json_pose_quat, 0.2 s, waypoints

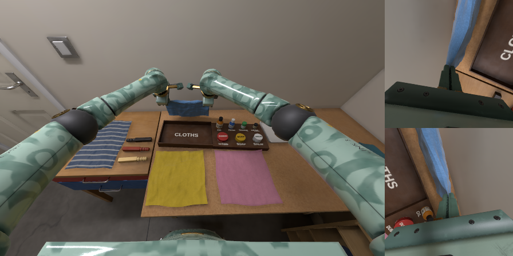R 699 -75 171, 55 -3 -84, 84 -3 55, 2. L 709 135 169, 54 -2 -84, -84 5 -54, 2. Base. Head 0 49. Camera 137 0 592, 66 0 -75, 0 -100 0
{"right": {"position": [0.699, -0.075, 0.171], "rotation": [0.208, 0.690, 0.665, 0.196], "gripper": 0.002}, "left": {"position": [0.709, 0.135, 0.169], "rotation": [0.197, -0.659, 0.697, -0.202], "gripper": 0.002}, "base": [0.000, 0.000, 0.000], "head": [0.001, 0.848]}

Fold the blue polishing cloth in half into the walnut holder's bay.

{"right": {"position": [0.703, -0.076, 0.157], "rotation": [0.211, 0.689, 0.665, 0.198], "gripper": 0.003}, "left": {"position": [0.714, 0.134, 0.155], "rotation": [0.198, -0.659, 0.696, -0.205], "gripper": 0.003}}
